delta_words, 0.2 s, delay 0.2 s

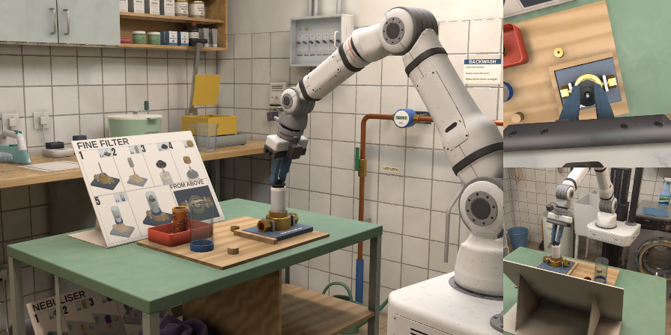R 71 277 1676, -21 94 28, 78 -1 63, 20. Camera 441, 0 15 99, 100 0 0

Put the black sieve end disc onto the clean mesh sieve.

R down 7 tipaway 0 close 20
